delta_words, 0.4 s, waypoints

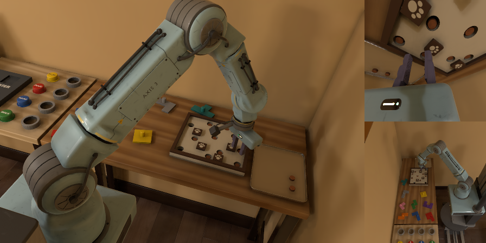R 225 672 688, -1 100 1, -55 -1 84, 28. Base. Camera 726, 5 65 76, 100 -7 0

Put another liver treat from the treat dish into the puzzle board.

R right 106 down 3 near 44 cw 30 B500500500
